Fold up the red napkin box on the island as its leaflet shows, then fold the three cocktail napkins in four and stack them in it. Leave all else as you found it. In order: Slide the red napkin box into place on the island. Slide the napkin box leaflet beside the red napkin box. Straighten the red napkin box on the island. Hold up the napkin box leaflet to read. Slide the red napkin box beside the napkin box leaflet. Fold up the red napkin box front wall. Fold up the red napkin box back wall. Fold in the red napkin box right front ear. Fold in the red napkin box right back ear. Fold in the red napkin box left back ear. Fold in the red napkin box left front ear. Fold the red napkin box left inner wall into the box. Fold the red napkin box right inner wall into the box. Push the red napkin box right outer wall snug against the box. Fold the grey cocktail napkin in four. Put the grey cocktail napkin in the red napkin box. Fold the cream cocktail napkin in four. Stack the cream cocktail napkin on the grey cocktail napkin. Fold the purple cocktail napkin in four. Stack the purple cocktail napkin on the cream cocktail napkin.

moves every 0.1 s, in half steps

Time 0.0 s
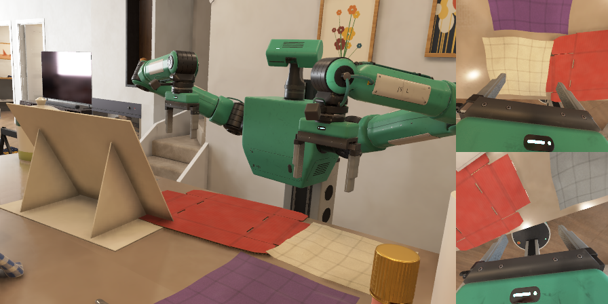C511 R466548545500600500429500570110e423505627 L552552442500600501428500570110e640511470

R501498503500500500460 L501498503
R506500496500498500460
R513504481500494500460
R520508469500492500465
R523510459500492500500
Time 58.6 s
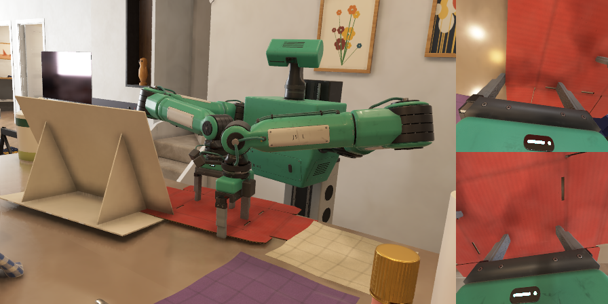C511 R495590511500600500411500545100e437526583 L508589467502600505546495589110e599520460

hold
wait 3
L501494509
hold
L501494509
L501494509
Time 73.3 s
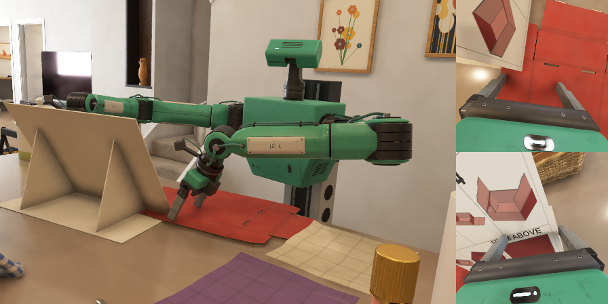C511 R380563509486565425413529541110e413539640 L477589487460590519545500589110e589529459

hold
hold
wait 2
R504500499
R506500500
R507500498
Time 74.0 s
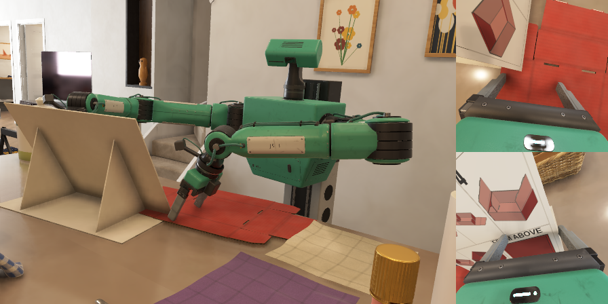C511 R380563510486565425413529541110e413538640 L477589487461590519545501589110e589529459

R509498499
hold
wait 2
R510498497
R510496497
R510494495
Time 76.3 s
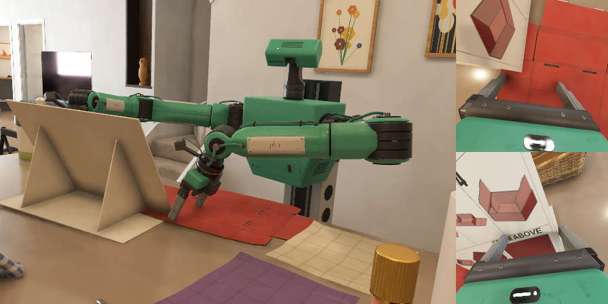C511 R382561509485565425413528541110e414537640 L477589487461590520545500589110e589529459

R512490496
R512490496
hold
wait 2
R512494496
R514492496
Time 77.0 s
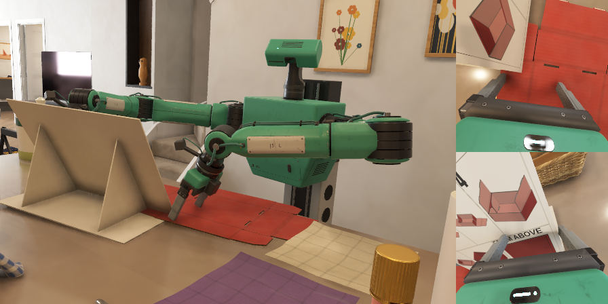C511 R382560509485565425414528542110e414537639 L477588487461590520545500589110e590529459

R515490495
R515490495
hold
R514492496
hold
hold
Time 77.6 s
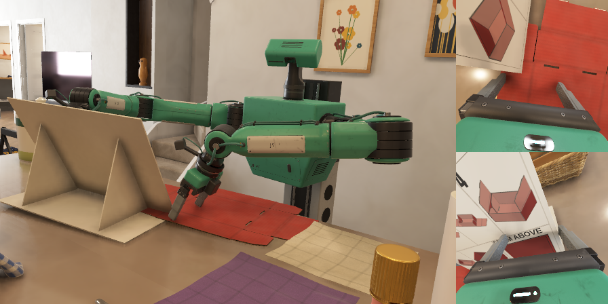C511 R383560509485565426413528542110e414536639 L477588487461590520545500589110e590529459

hold
R512492496
R513490494
R515488495
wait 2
R515492495
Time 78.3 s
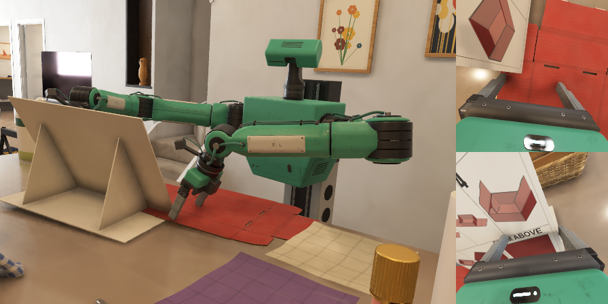C511 R383559509485565426413528542110e414536639 L477588487461590520545500589110e590528459

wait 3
L499510502
R515492495 L499512502
L499514502
R517490493 L499516502
hold
R517490493499498497500
R515492493
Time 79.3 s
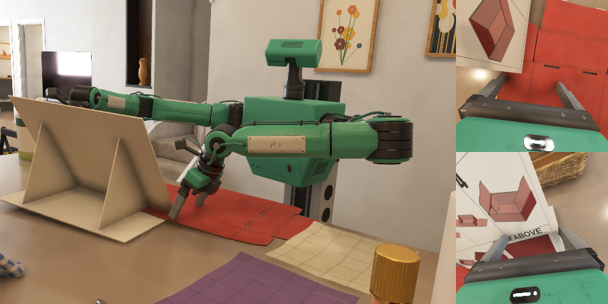C511 R383558509485565426414528542110e414536639 L477588487461590520546500589110e590529459

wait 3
R517490493 L499518502
L499520502
R517488493 L499522502
R518488492 L497524501
hold
R518490492
hold
hold
L497526501
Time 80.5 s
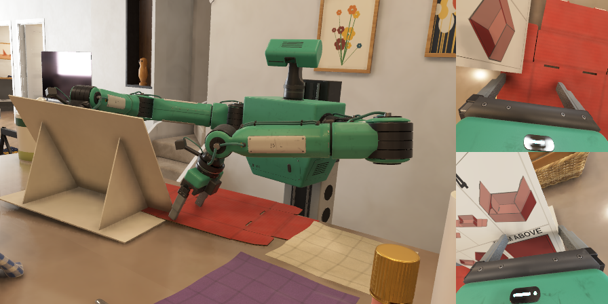C511 R383558509485565426414528542110e414536639 L477588487461590520546500589110e590529459

R520488492 L497530501
hold
R520486490 L497532501
L497534501
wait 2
R520488490 L497536501
R522486491 L497538501
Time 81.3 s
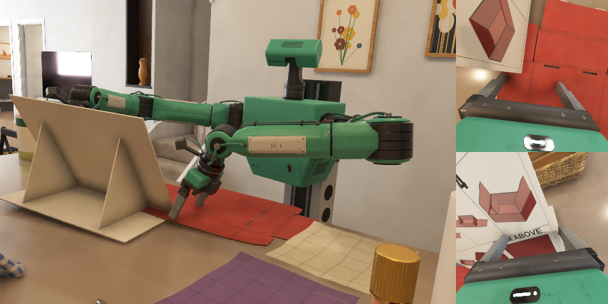C511 R383558509485565426414528542110e414536638 L477588487461590520546500589110e590529459

R523486489 L497540501
R523486489 L497542501
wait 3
R524484487 L497544501
L497546501
R526484488 L497548501
R526484488 L497552501
hold
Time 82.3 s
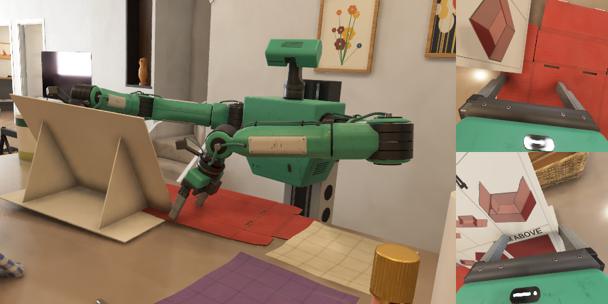C511 R383557509485565426414528542110e414535638 L477588487460590520546500589110e590530459

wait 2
R524484485
R523484483
R524486481
hold
R525486483
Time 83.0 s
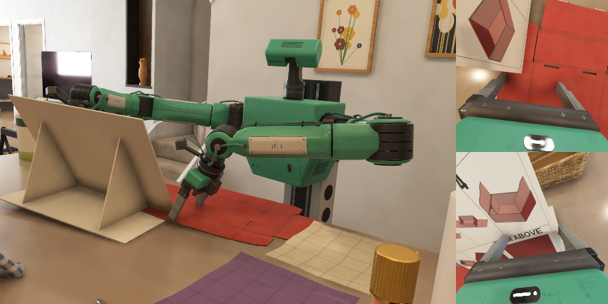C511 R383557508485566426414528543110e414535637 L477588487461590520545500589110e590530459

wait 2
R525486483
R524486481
R524486481
R524486481
hold
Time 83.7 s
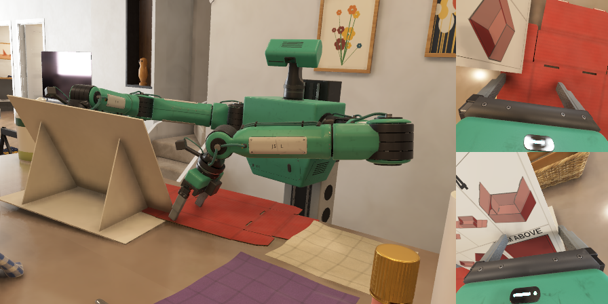C511 R383558507484566426414528543110e414535636 L477588487460590520545500589110e590530459

hold
hold
R525486483
R524486481
R524486481
R524486481
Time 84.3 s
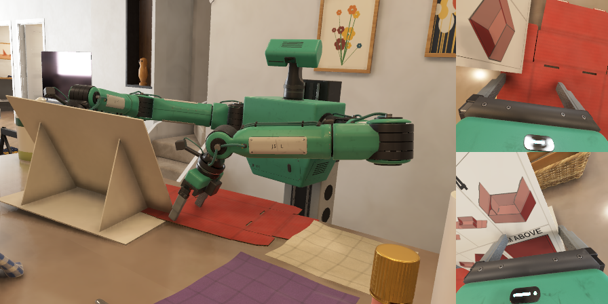C511 R383558506484566426414528543110e414535636 L477588487460590520544500590110e590530459

hold
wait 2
R525486483
R524486481
R524486481
R524486481
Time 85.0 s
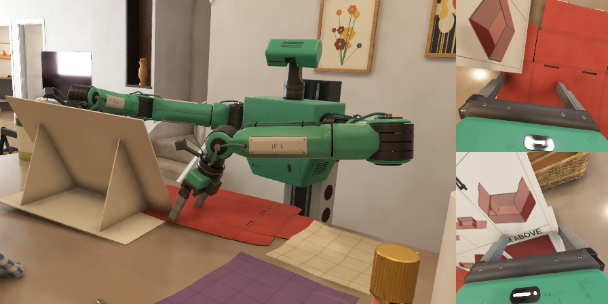C511 R382558506484566426414528543110e414535635 L477588486460590520544500590110e590530459

hold
hold
hold
R524486481
R523486478
R523488478
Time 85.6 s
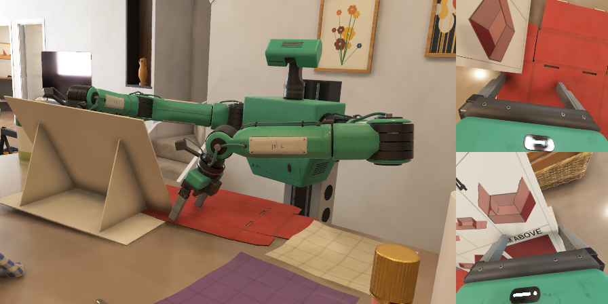C511 R382558505485566426414528543110e414536634 L477588486460590519543500590110e590530459

R523488478
hold
R524486481
hold
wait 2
R524488481
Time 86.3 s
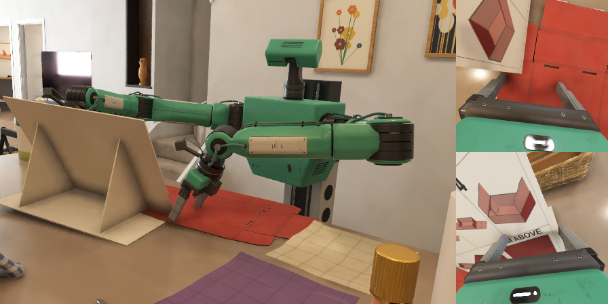C511 R382558504485566426414528542110e414536633 L477588486460590519543500590110e590530459

R523488478
R523488478
R523488478
R522488480
hold
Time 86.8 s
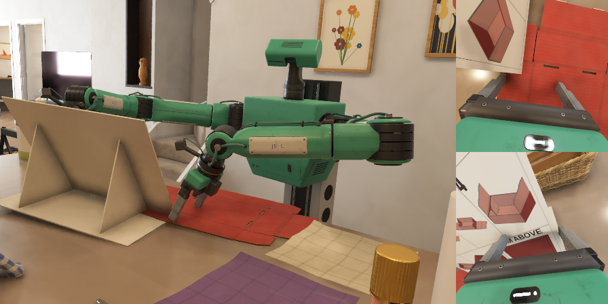C511 R382558502486565426413528541110e414536632 L477588486460590519543500590110e590530459

hold
hold
R522488480
R523488478
R521488478
R521490478
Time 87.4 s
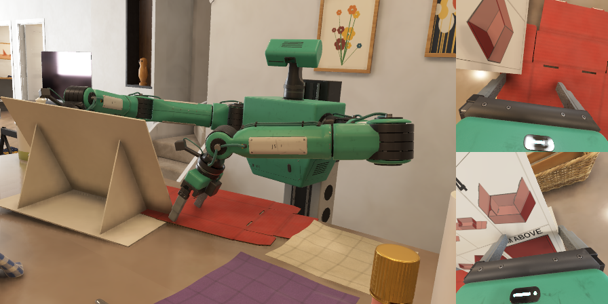C511 R382558501486565425413528541110e415536631 L477588486460590519543500590109e590530459

hold
R521488482
R521488482
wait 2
R521488482
R520488480
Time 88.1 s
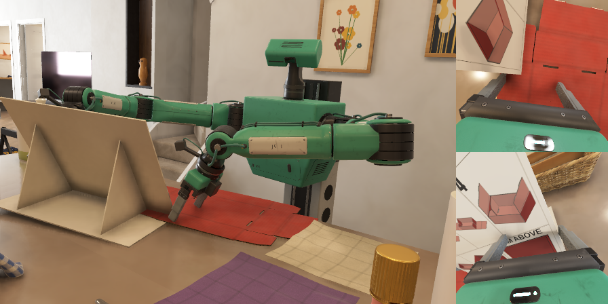C511 R382559501487565425413528540110e415536630 L477588485460590519543500590109e590530459

R519490477
R519490477
R518490479
hold
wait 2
R519490481
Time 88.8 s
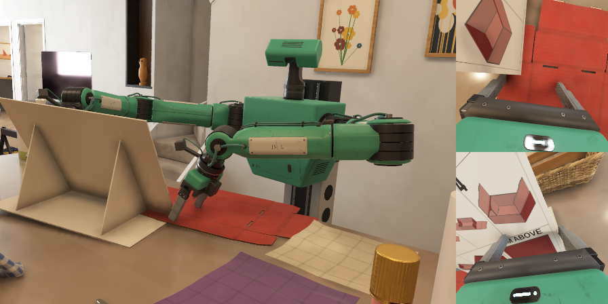C511 R382559499487565425412528539110e415537628 L477588485460590519544500590109e590530459

R518490479
R516490478
R516490478
hold
R517492483
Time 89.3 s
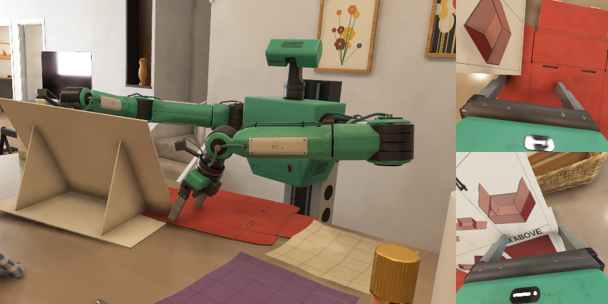C511 R381559498488565425412528538110e415537627 L477588485460590519544500590108e590530459

hold
hold
hold
hold
hold
hold
hold
hold
hold
R518488485
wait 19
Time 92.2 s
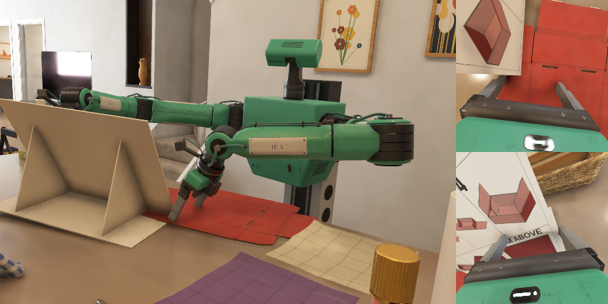C511 R381559498488564425412528538110e415537627 L477588485460590519544500590108e590530459

hold
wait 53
R517492489 L499544515
R514498490 L499540515
R513500492 L499536515
R511502493 L499532515
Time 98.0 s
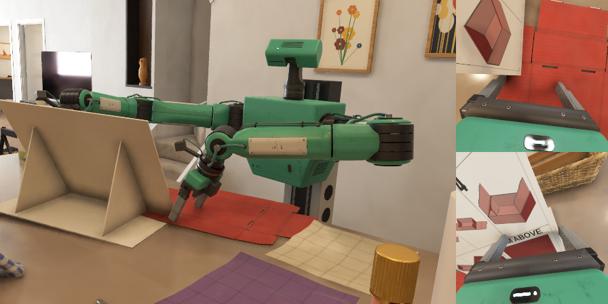C511 R381560498488564424412528538110e415538627 L477589485461590519544500590108e590530459

R511502493 L499528515
R510504495 L499524515
R508506494 L499520515e487502502
R508508496 L501516515
R507512498 L501512515
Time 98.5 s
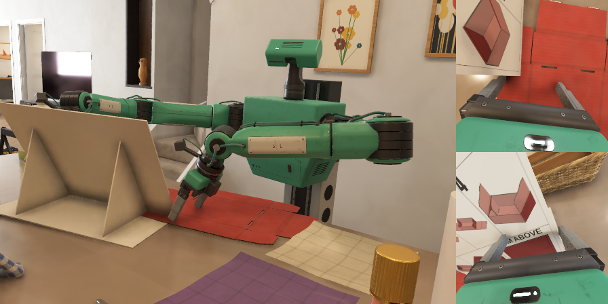C511 R381561498488563423412529538110e415539628 L477589486461590519545500589109e590529459

R504514499 L499510510
L499508508
hold
hold
hold
R506506502504506499500
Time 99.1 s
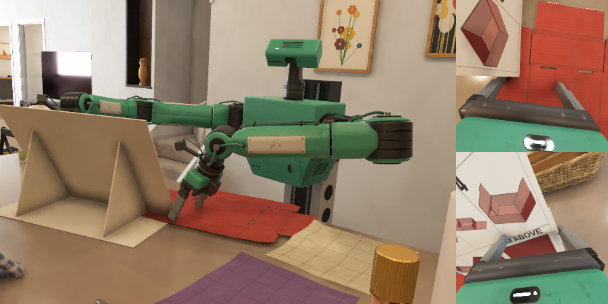C511 R381562498488563424413530538110e415539629 L477589487461590519545501589110e590529459

R506506506504508499500
R507504509
R509504512504508499500
R510504514504508499500
R509502516503508499500
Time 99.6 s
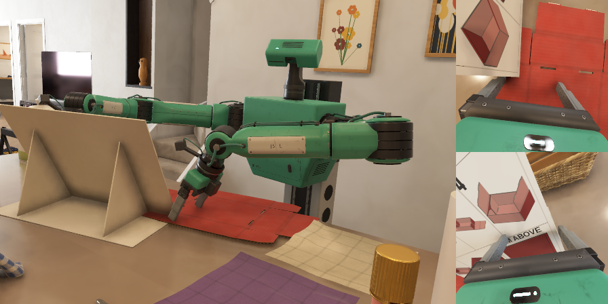C511 R381562501484564425414529542110e414538631 L477589487461590520546500589110e590529459

R508502518
R508500518501506498500
R508500518501506498500
R504498518501506498500
R504500518501506498500
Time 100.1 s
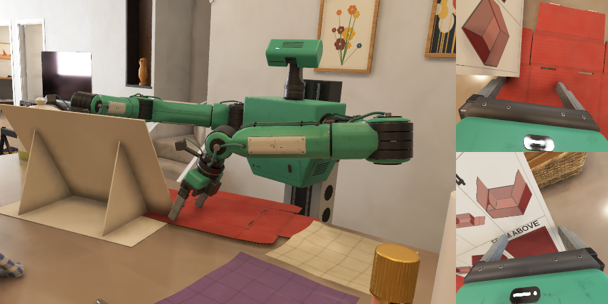C511 R383563505481565426417529547110e414537636 L477589487461590519546501589110e590529459

R505500517502506501500e500488511
R505500515e500488506
R504496514500504500500e499500508
R504500514e499504508
R503500510500502500500
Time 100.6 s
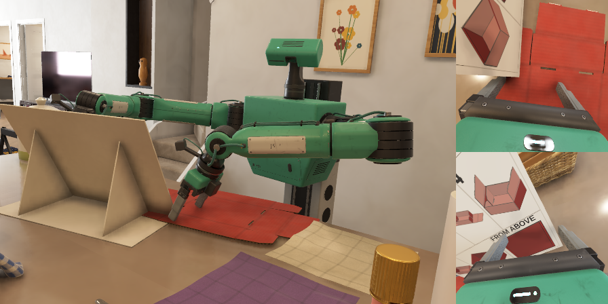C511 R384563509478565427419529551110e414536640 L477589487461590519546501589110e589528459

R502498505
hold
hold
hold
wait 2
R511500510507498498500
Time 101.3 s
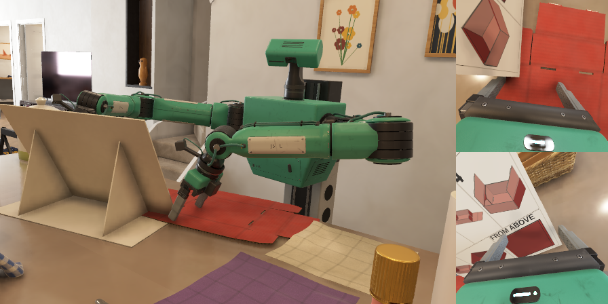C511 R384563510478565428419529551110e414536641 L477589487461590519546501589110e589529459

R520500520516496497500
R531498522518496498500
R536502517518496498500
R545504512518496496500
R549506505520494497460
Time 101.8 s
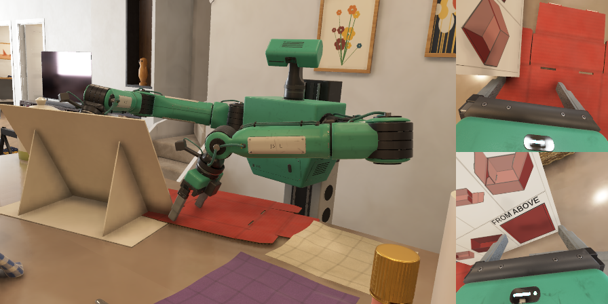C511 R393564514482577439418522552110e414532640 L477589487461590519546501589110e589529459

R552508497520494499460
R553510495518496498460
R555514494518496496460
R557514490518494496460
R557514489518494496460
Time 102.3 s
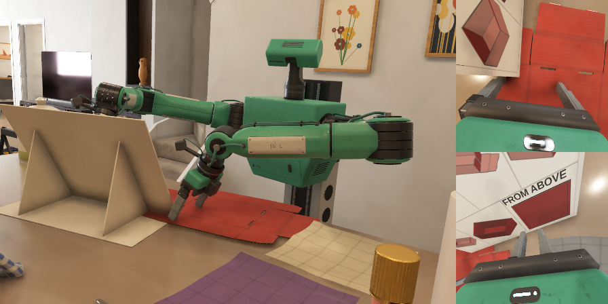C511 R408567512487587452415515551014e415529632 L477589487461590519546501589110e589529459

R558514487518496498476
R559516485520496499500
R557518484520496497500e514488443
R555520483518494496500e515488446
R553520483518494496500
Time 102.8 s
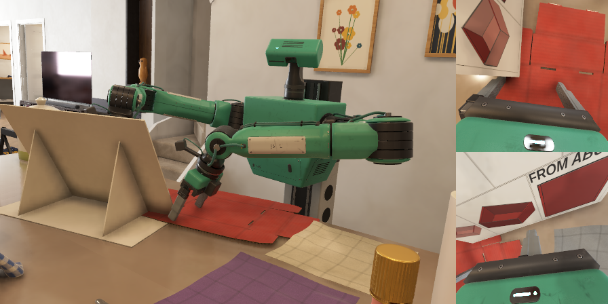C511 R422572508491594467413509549000e418525620 L477589487461590519545501589110e589529459

R551522482518496498500
R551524482518496498500
R547524483518496496500
R542524483518496496500
R537526486518494498500
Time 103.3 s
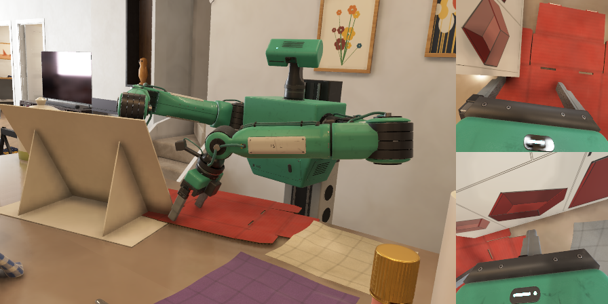C511 R435579503494599484412503547000e423525605 L477589487461590520545501589110e589529459

R534528487518494498500
R530528487
R524528487504500499500
R515526493
R510524495
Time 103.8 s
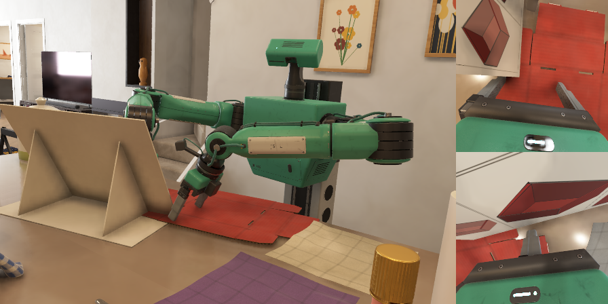C511 R441586500495599491411500545000e427528596 L477589487460590520545501589110e589529459

R504516499
hold
hold
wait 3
R497498503
hold
